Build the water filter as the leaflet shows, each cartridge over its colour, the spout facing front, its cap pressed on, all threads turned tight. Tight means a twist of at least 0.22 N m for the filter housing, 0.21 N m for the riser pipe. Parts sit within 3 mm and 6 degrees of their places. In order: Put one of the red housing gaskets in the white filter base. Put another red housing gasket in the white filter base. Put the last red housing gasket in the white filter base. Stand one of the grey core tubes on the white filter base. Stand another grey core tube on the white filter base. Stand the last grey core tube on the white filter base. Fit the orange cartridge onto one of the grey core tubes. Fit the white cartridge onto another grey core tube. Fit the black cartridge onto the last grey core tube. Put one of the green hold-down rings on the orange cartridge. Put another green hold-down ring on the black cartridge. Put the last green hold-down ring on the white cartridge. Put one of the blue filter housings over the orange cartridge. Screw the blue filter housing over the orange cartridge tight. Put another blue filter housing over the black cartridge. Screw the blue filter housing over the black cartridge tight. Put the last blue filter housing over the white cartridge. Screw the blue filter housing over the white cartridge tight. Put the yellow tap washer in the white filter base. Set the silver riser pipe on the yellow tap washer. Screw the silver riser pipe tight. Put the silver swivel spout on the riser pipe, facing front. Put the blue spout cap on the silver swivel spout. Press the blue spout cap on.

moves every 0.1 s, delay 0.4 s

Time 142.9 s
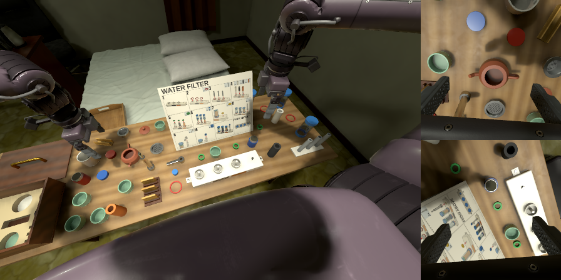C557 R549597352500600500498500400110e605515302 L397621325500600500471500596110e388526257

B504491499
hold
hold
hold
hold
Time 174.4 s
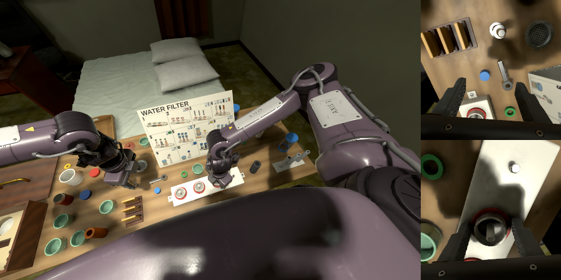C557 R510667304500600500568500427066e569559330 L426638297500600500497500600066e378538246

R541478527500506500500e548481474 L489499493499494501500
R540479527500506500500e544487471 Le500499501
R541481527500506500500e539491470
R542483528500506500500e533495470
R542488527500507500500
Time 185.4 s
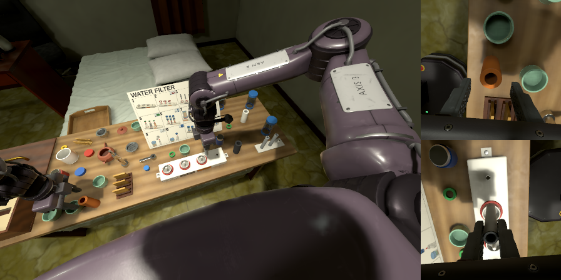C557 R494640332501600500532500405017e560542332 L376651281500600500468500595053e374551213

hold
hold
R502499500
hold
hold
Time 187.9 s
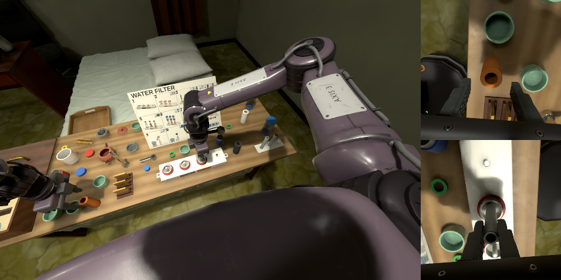C557 R491653332500600500532500405017e556549333 L376651281500600500468500595053e373551214

hold
hold
R503493499
R506483500
R515476503500500500506e515483498
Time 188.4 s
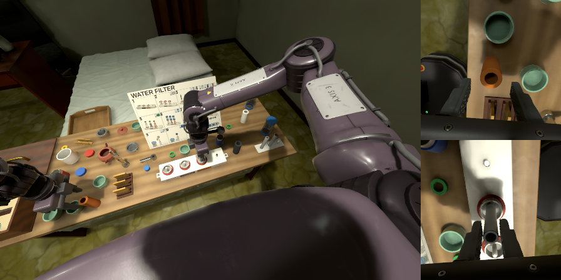C557 R491654331500600500532500405030e556549332 L376651281500600500468500595053e373551214

R528473507
R539479510
R547490512
R551500512
R551502512e541497485
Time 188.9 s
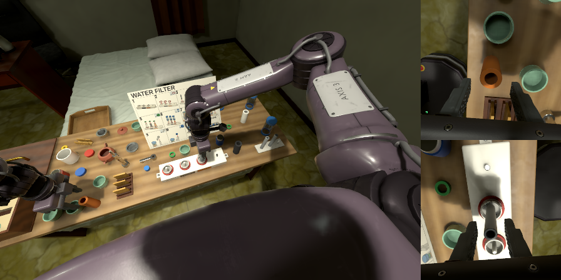C557 R495646333500600500532500405036e564543331 L376651281500600500468500595053e374551213

R550502513
R550502513
R551502513
R551502513
R551502513
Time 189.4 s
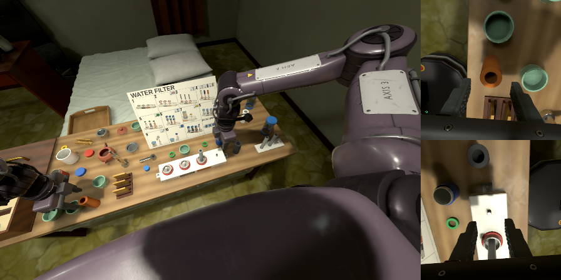C557 R521642340500600500532500405036e588541324 L376651281500600500468500595053e373551213

R551502513e525502478
R550502513e522504479
R549502513e522511478
R550503513
R551502513
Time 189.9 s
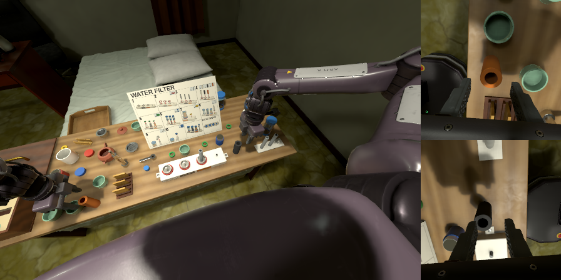C557 R548644347500600500532500405036e607543311 L375651281500600500468500595053e373551213

R545501512
R535501508
R522500505
R509499502
hold
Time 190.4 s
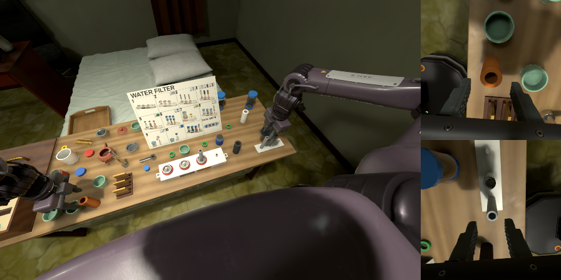C557 R575645355500600500532500405036e616549299 L375651281500600500468500595053e373551214

hold
hold
hold
hold
R499499499
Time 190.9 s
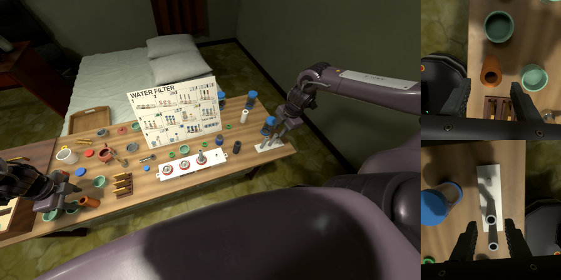C557 R583646357500600500532500405036e617549298 L375651281500600500468500595053e373551214

hold
hold
hold
R500506499
R500514499
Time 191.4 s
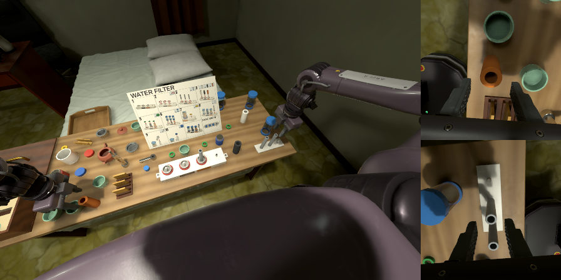C557 R583646357500600500532500405036e617549298 L375651281500600500468500595053e373551214

R501523498
R501528499
R500523499e495509507 Le499500503
R500512499
R501504499
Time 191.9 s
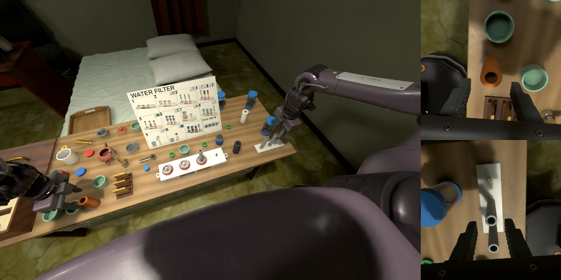C557 R582650357500600500532500405036e616550300 L375651281500600500468500595053e373551214

hold
hold
R500499499500499500478
hold
hold
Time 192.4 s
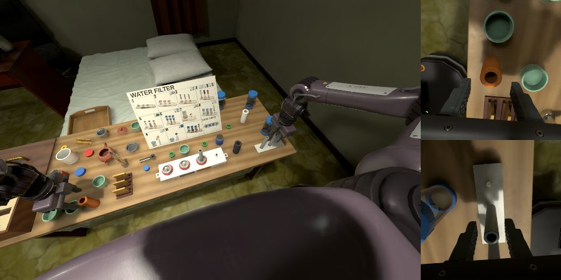C557 R583658357500600500532500405036e615552301 L375650281500600500468500595053e373551213

hold
hold
R500499499501501500494
hold
R500499499500500500500
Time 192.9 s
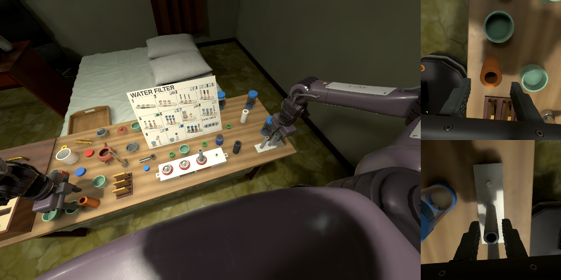C557 R583658357500600500533500406017e615552301 L375650281500600500468500595053e373551214

hold
hold
R500491499
R500482499
R500473499
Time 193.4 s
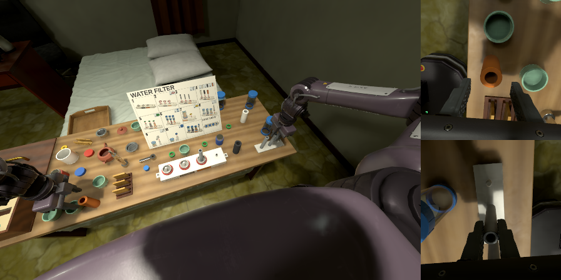C557 R583658357500600500532500405017e615552301 L375650281500600500468500595053e373551214

R499466498
R493459497
R485454495
R475457493
R467465492e491488512
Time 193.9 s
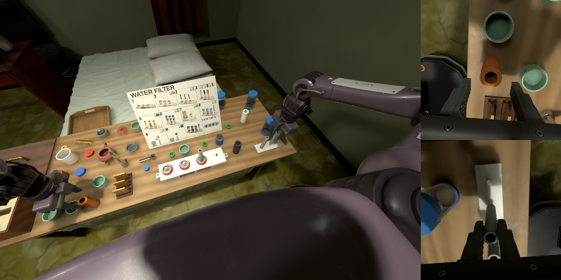C557 R582649357500600500532500405017e617551298 L375650281500600500468500595053e373551214

R457480493e487486519
R450494493e481485525
R448503493e475485529
R448505494e471488530
R448506494e468492530
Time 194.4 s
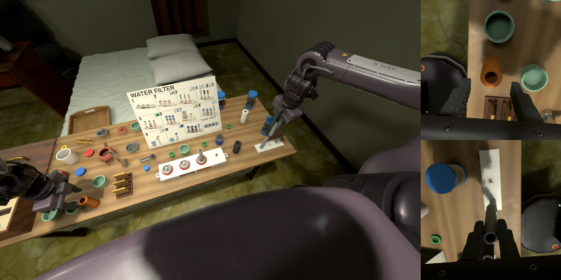C557 R570628355500600501532500405017e615546301 L375651281500600500468500595053e373551214

R448505494e465494529
R448505495e462496528
R448506495e458493526
R448506494e455491523
R449505494e454495520
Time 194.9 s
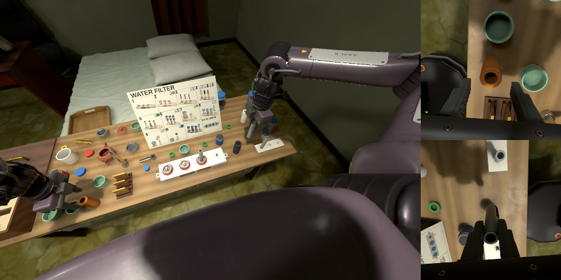C557 R541630351501600500532500405017e599540316 L376651281500600500468500595053e373551214

R449505493e454501517
R449505492e453504514
R450505490e453506511
R451506487e454507508
R452506483e455505504
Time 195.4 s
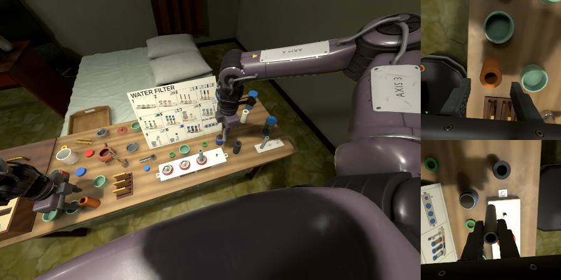C557 R512634348501600500532500405017e575538328 L376651281500600500468500595053e373551213

R454505478
R459505470
R466505464
R479505466500500501500
R490504472
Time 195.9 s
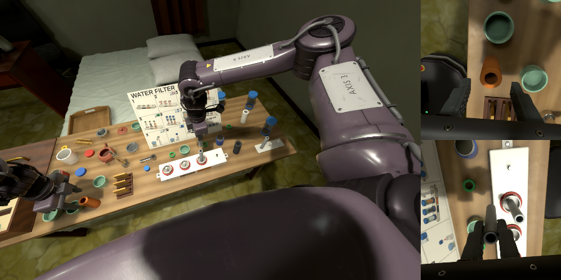C557 R485637341501600500532500405017e550540331 L376651281500600500468500595053e373551213

R497502484
R500500494
hold
hold
hold
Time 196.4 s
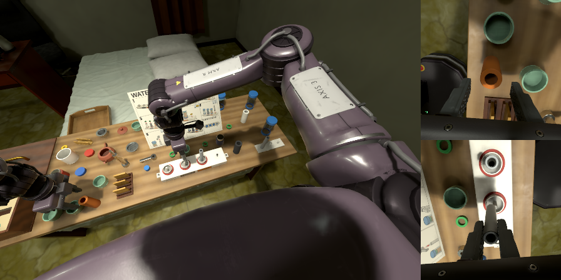C557 R471640325500600500532500405017e540544331 L376651281500600500468500595053e374551214

hold
hold
R503500500
hold
hold
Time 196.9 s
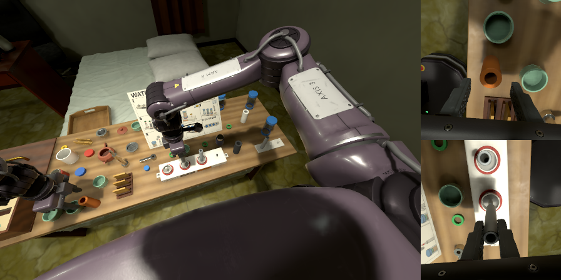C557 R471640324500600500532500405017e540544330 L376651281500600500468500595053e374551214

hold
R501504499
R501508499
R501509499
R501507500
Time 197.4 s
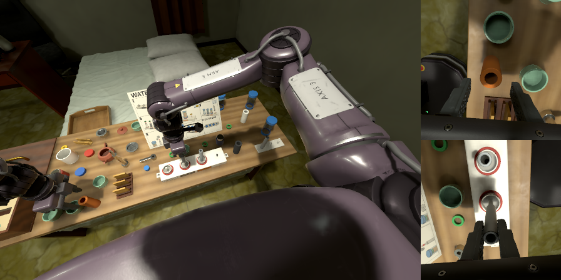C557 R471640325500600500532500405017e540544330 L376651281500600500468500595053e373551214

R501507500
R501509499
R501515499e494506499
R501519499
R501516499
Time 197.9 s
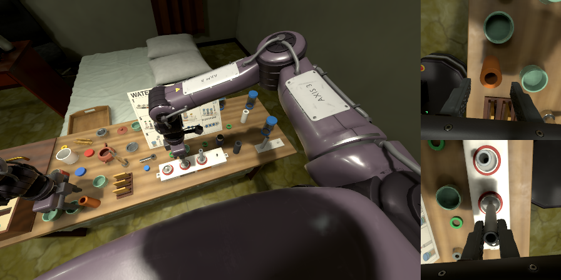C557 R471644325500600500532500405017e539547331 L376651281500600500468500595053e374551214

R502509499
R502503499
hold
hold
R501500500500500500513
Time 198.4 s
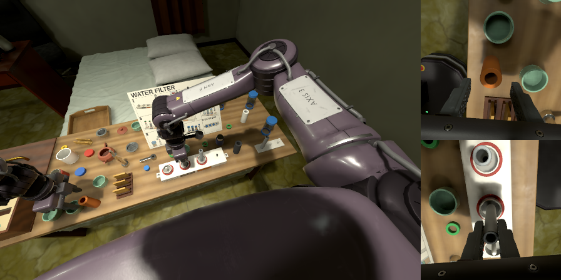C557 R471652324500600500532500405017e537550330 L376651281500600500468500595053e374551213

hold
hold
hold
hold
hold
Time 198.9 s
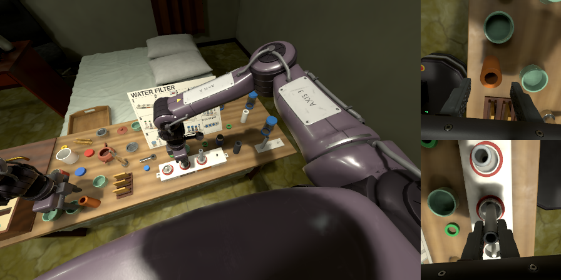C557 R471653325500600500532500405017e537551330 L376651281500600500468500595053e374551214

R503494499
R506484500
R514475503500500500506
R526470506
R537475509
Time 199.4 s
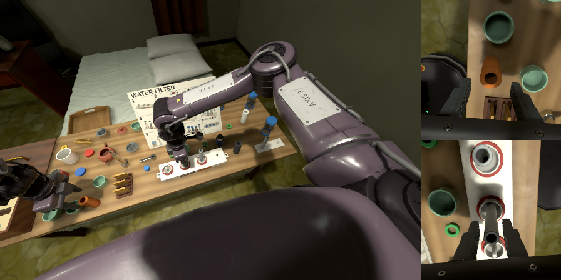C557 R471653324500600500532500405030e538550330 L376651281500600500468500595053e374551213

R545486512e541488501
R549495513e544493499
R550499513e544495496 L501499499
R550501513
R549502513
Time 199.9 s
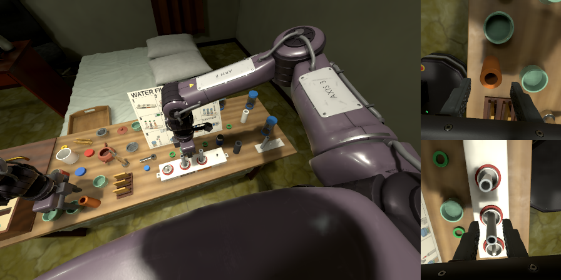C557 R484640328500600500532500405030e555542332 L376651281500600500468500595053e374551214

R549503512
R550504512
R550503513e537501483
R550503513e535499481
R549503513
